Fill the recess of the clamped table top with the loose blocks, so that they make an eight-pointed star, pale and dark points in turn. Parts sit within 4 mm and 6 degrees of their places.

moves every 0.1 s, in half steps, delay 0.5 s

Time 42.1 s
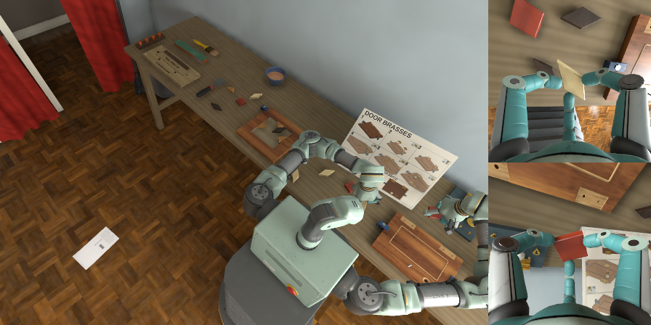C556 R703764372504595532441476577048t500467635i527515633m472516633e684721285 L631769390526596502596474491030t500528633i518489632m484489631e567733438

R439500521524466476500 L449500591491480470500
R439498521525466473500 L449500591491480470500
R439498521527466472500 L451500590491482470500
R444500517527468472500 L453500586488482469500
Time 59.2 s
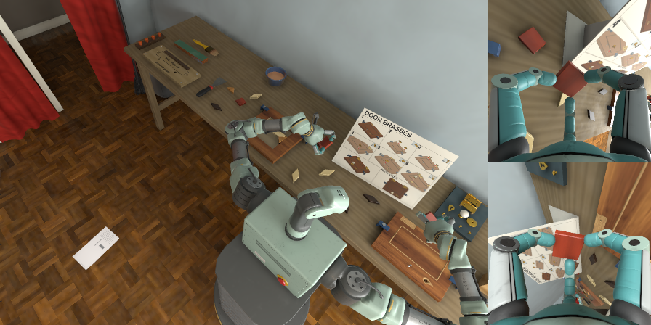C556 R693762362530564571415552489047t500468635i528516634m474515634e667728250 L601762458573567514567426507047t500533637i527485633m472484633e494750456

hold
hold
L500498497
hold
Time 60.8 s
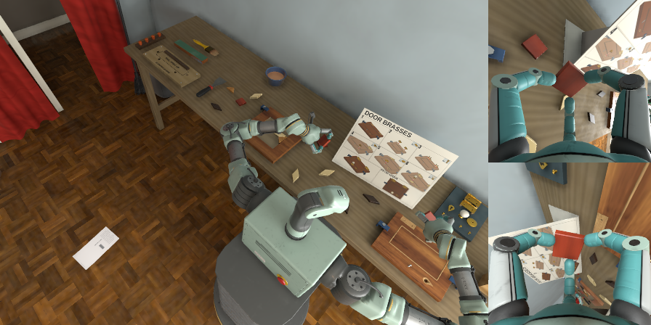C556 R692762363530564571415552489047t500468635i528516634m474515634e665728253 L600762460575565515565424507047t500533637i527484633m473484633e490751458

B500564500
B500568500
B500571500
B500571500
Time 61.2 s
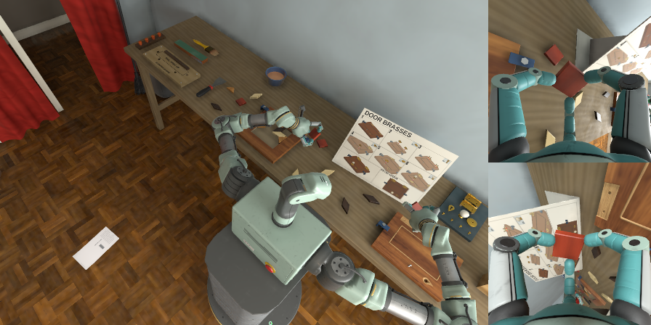C556 R678762377530564571415552489047t500468635i528516634m474515634e653728265 L586762474575564514564424506047t500533637i527484633m473484633e477751470

B500570500
B500568500
Li492503498 B500565500
B500560500
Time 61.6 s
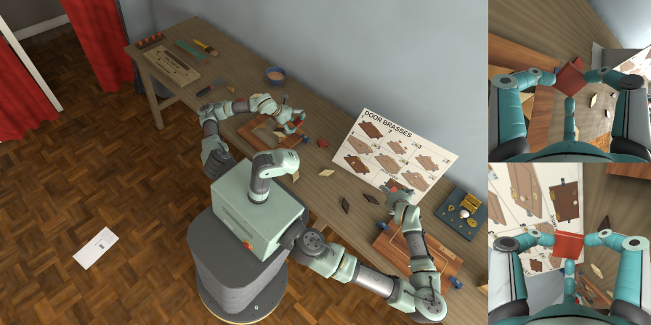C556 R659762396530564571415552489047t500468635i528516634m474515634e633728285 L567762493575564514564424506047t500533637i527484633m473484633e458751490

B500553501
B500545500
B500536500
B500527500
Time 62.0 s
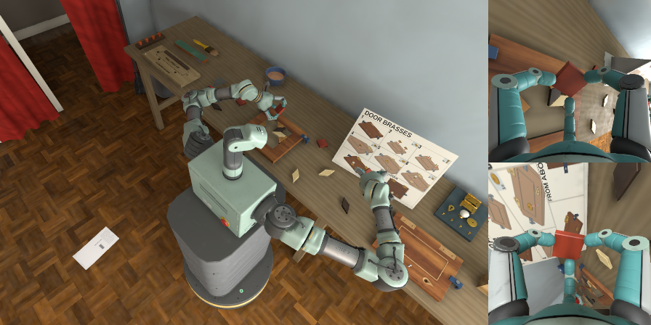C556 R638761417530564570415552489047t500468635i528516634m474515634e613728305 L546762514575564514564423507047t500532637i527484633m473484633e438751511

B500517500
hold
Rt500506498i488493493m508499497
hold
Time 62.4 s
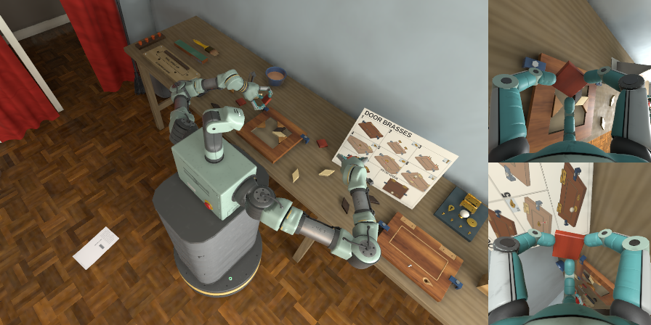C556 R624761431531564570415552489047t500468635i528516634m474515634e599728319 L532762528575564514564423507047t500532636i526484634m473484633e424751525

hold
hold
hold
R487502506492498503500 L496498501
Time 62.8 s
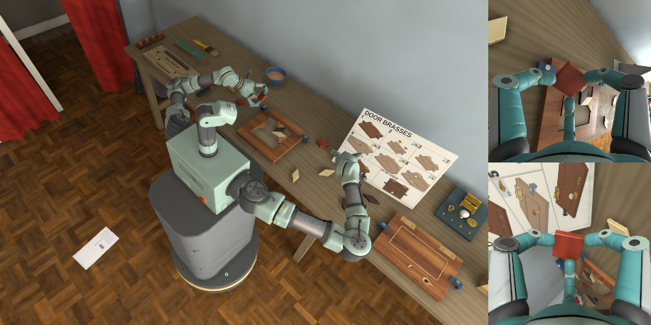C556 R621762434530564570415552489047t500468635i528516634m474515634e596728322 L529762531575564514564423507047t500532636i526484634m473484633e421751528

R476510512483498504500 L496498501500498500500i491503496
R451516524476496507500 L492496503497496500500
R427518539471496508500 L489498508497494500500
R405520549470494509500 L485498510497494500500
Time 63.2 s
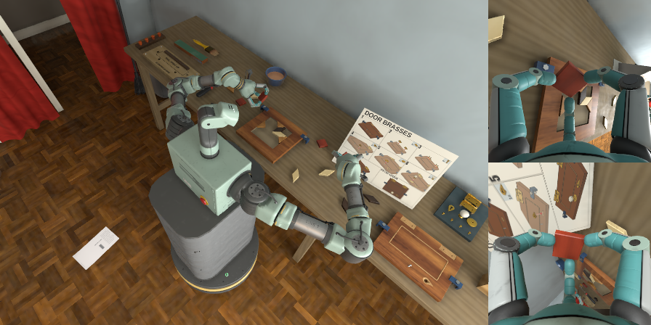C556 R622762434530564571415552489047t500468635i528516633m474515634e596728322 L530762531575564514564424506047t500532636i526484634m473484633e421751528

R393520557470494509500 L484498511497494500500
R389522558470494509500e530472630 L484496511497494500500
R387522559470494509500e524470639 L484496511497494500500
R387522559468494510500 L484496511499494498500
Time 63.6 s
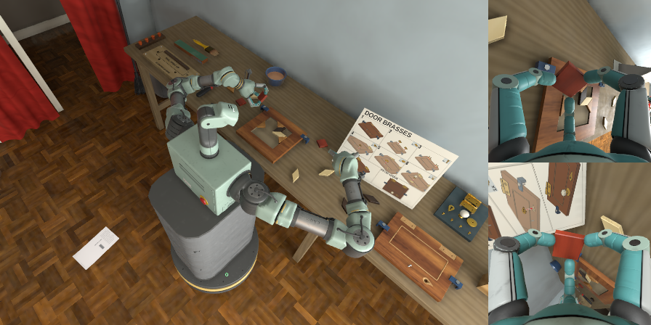C556 R615765437527573563414547482047t500468635i528516633m474515634e599727330 L529762531575564515564424509047t500532636i526484634m472484633e420751528

R387522559469494512500 L484496511499494498500
R389522558469494512500 L484498511497494500500
R389522558469494512500 L484498511497494500500
R389522558469494512500 L484498511497494500500
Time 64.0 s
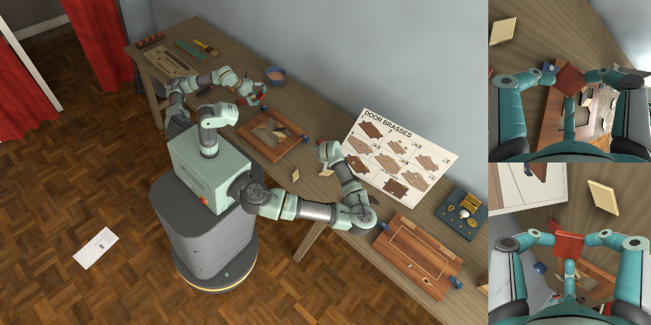C556 R597769447520584550412538471047t500468635i528516633m474515634e605723350 L526762534575565516563424512047t500532636i526484634m472484633e418751527

R389522558469494512500 L484496511499494498500
R389520558472492512500 L485496510499494498500
R389518558472492512500 L484496509497494500500
R394518554472492512500 L486498507497494500500
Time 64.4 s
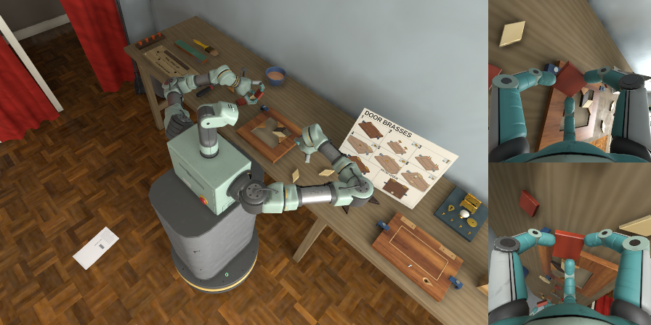C556 R578773457513593534411526462047t500468635i528516633m474515634e605719375 L524762536574564518563424515047t500532636i526484634m472484633e415750527

R405520549472494512500 L486498507497494500500
R426522537475494513500 L490498507499494498500
R449522525479494512500 L494496502499494498500
R474516511486496507500
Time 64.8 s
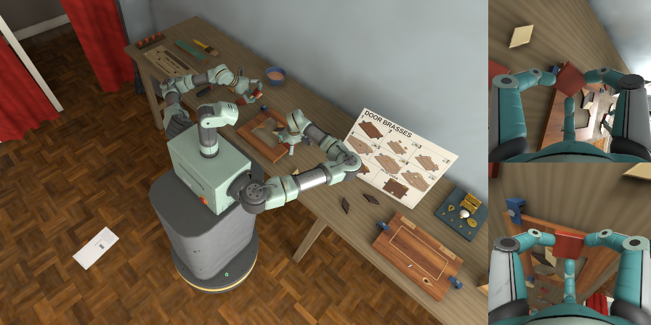C556 R559778467505598517411513455047t500468635i528516633m474515634e598718400 L521762538574564520561423518047t500532636i526484634m472484633e412750526

hold
L500496497
R500498497
hold
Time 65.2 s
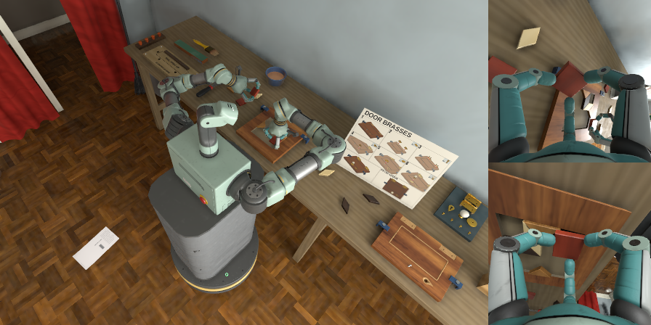C556 R545782474498600501413499451047t500468635i528516633m474515634e589720417 L519762540574564522560423522047t500532636i526484634m472484633e410750525

hold
hold
hold
R503498493 L501496494
R504498492 L503496493
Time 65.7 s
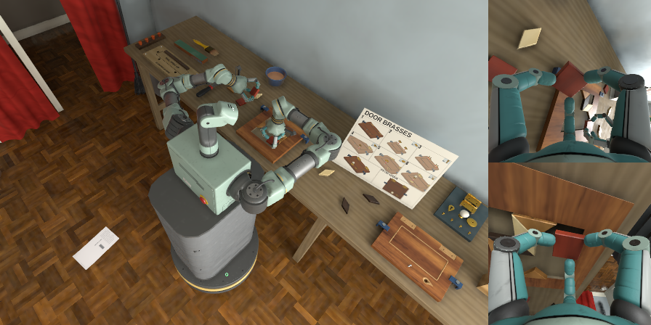C556 R544783474496600498413496450047t500468635i528516633m474515634e587721419 L519762540574564522560423522047t500532636i526484634m472484633e410750525

R504498492
L501496494
hold
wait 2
R500498497502504499500
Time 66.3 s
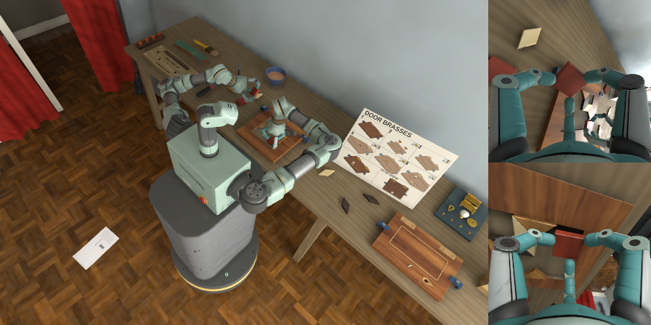C556 R544783474496600498413496450047t500468635i528516633m474515634e588721418 L519762540574564522560423523047t500532636i526484634m472484633e411750525

R499500498502506496500
R499504498502506496500
R499508498502504496500 L500496497
R499512496
R499512496
R501510494
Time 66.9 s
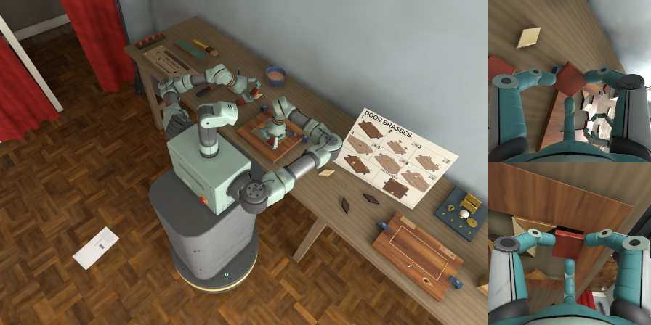C556 R544783474497600498413496451047t500468635i528516633m474515634e588721418 L519762540574564522560423523047t500532636i526484634m472484633e411750525

R502506496
hold
hold
hold
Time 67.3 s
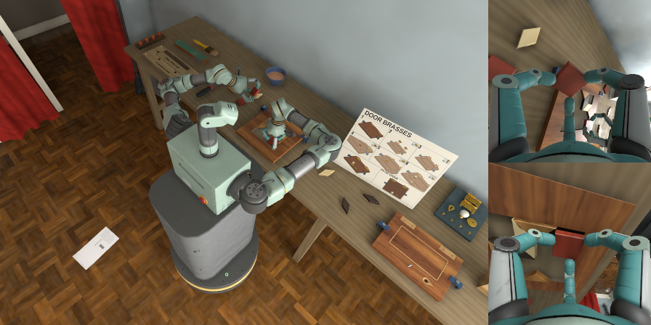C556 R544785474499600499412499453047t500468635i528516633m474515634e588722418 L519762540574564522560423523047t500532636i526484634m472484633e411750526

R500496497t500505498i492494496m506500498 L504502492496500508500
R500494497t500501500i497498499m502500500 L509508489493498515500
R500490497t500499501i501500501m499500500 L518516480489496522500
R500486497t500497503i502501503m497501500 L525520473488496528500
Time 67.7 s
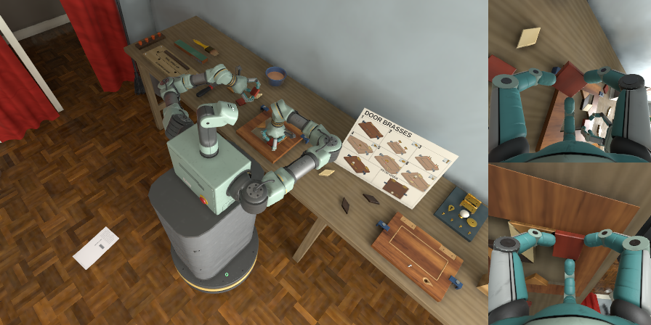C556 R544786474499600499412499453047t500468635i528516633m474515634e588723418 L519762540574564522560423523047t500532636i526484634m472484633e411750526

R499478498t500497504i504502505m496502501 L532522466487496531500
R499470496500502500500t500496503i503502504m494504505 L537520462487496531500
R504464488500510500500m495503505 L537520459487494531500
R510462476500522500500i500501501m497501503 L537522459487494531500
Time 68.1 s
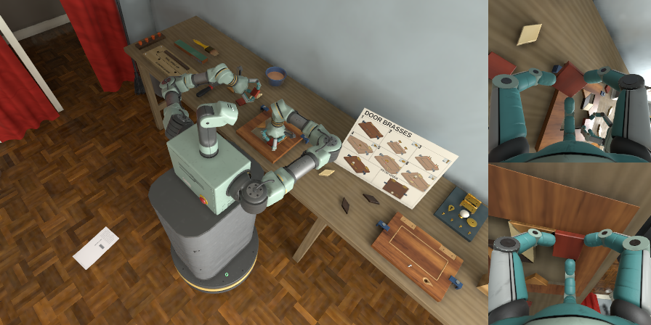C556 R544786474499600499412499453048t500468636i529516634m474516634e588722418 L521764539569569520565428526047t500532636i526484634m472484633e415749527

R524470454500532500500m500500501 L537522459487494531500
R536480433500540500500t500500499 L539522458487494531500
R547490416500544500500 L539522458487494531500
R553496405500544500500 L539522458489494530500
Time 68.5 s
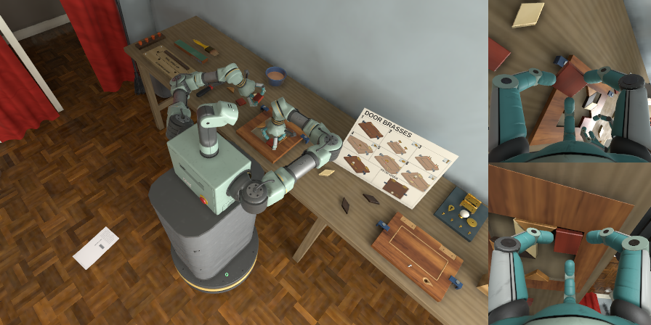C556 R545782473499600499411499455058t500463640i532518638m468519638e588720418 L526768533555582516575443533047t500532636i526484634m472484633e429746530

R555500401500544500500 L539524461489494530500
R555504401499544498500 L539524461489494530500
R555508401499544498500 L539522461490494531500
R554516402499544498500 L537520459490494531500
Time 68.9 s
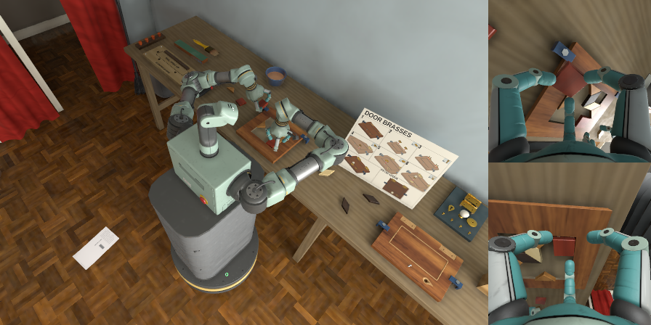C556 R550778464499600500403499475058t500463639i532519639m467519639e594719409 L532773526539592511583460539047t500532636i526484634m472484633e444742531

R551524406500544500500 L535518463490494531500
R547532414500544500500 L532518466489494530500
R536534433500540500500 L526518475491494528500
R524534454499534498500 L517516483493494525500
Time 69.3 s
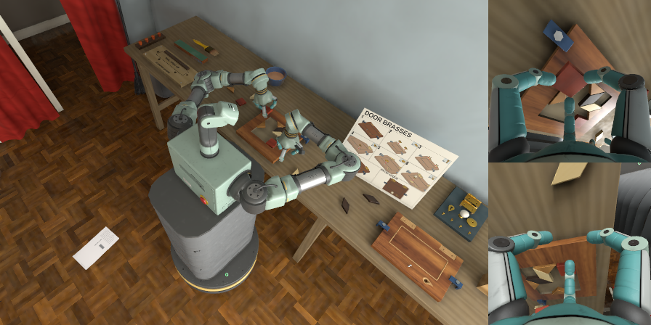C556 R559779448499600500400499501058t500463639i532519639m468519639e602721391 L538778519521598505587479544047t500532636i526484634m472484633e459739529

R510522476499522498500 L508512490
hold
R498500497
hold
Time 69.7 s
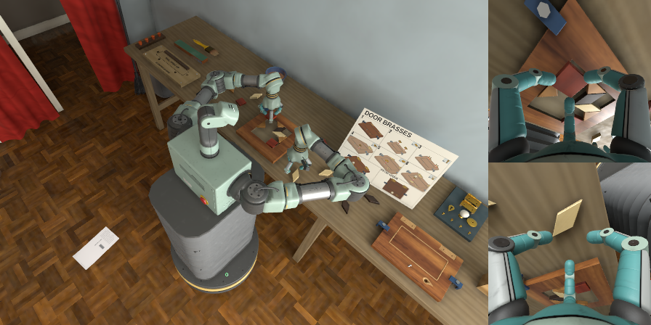C556 R568784433499600501403499526058t500463639i532519639m468519639e606726373 L544781513503600500588498548047t500532636i526484634m472484633e474735525

hold
hold
hold
R498498501
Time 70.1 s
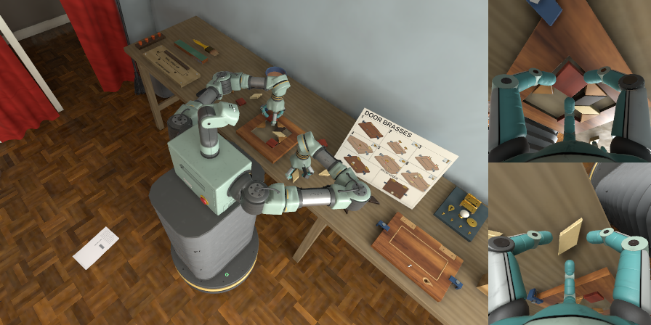C556 R570787430500600500407500536058t500463639i532519639m468519639e606728370 L545783512496600498587504550047t500532636i526484634m472484633e478734523

R497498502 L497498502
Lt500495498i492503496m510505496
R496498501
Lm511505495
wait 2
L494498499502504496500
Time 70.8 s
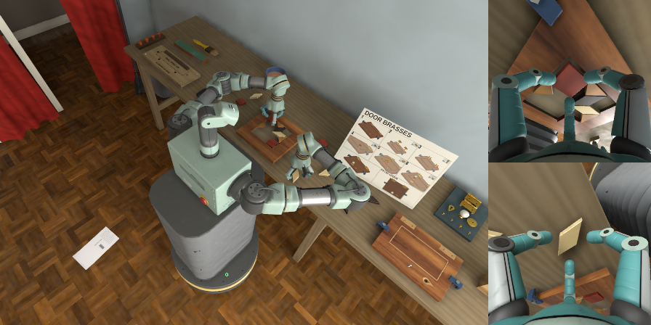C556 R570787430500600500406500535058t500463639i532519639m468519639e606728370 L545783512496600498587504550047t500532636i526484634m472484633e478734523

L493500500507508485500
L493500500509510482500
L493502500
L496504501
L497508500
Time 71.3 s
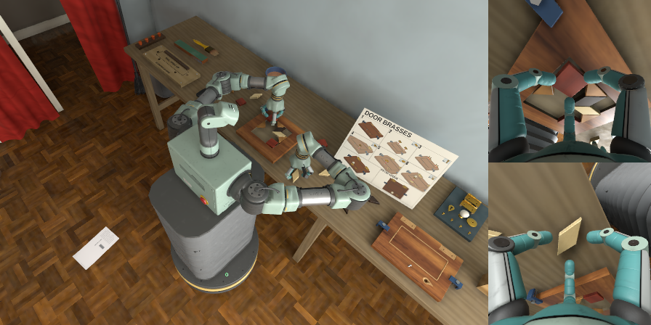C556 R569787430500600500406500535058t500463639i532519639m468519639e606728370 L545783513497600498587504549047t500532636i526484634m472484633e478735523

L499510498
L498512497
L498510497
L498510497
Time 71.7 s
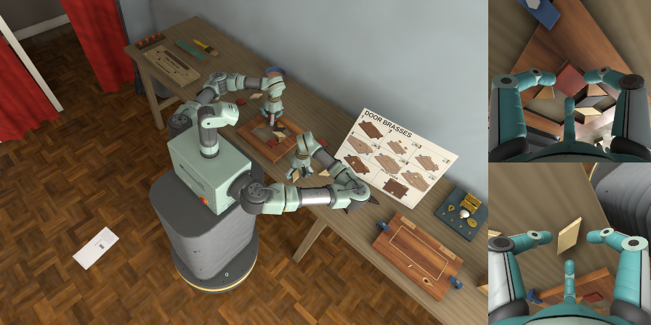C556 R569787430500600500406500535058t500463639i532519639m468519639e606728370 L544784513505600502589495545047t500532636i526484634m472484633e473737525

L499510498
hold
hold
hold
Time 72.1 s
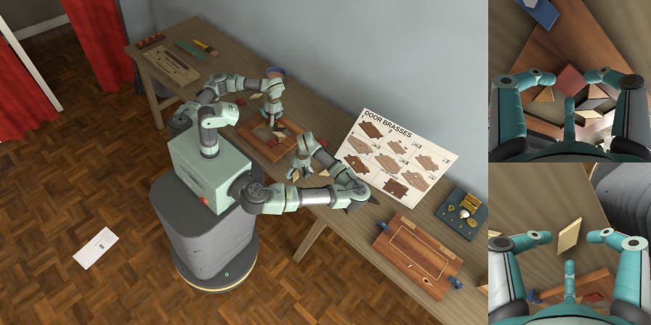C556 R569787430500600500406500535058t500463639i532519639m468519639e606728370 L544786513505600502589495545047t500532636i526484634m472484633e473739525

R499512498t500502498i496498494m504497494 L497496500t500496499i494502498m508504497
R498524497t500505494 Lt500499499i498501499m502501499
R499530496i496498495m504498495 L497492500t500501501i501500500m499500501
R498522497i496498498m504498498 L497486500t500502502i502499500m498499503
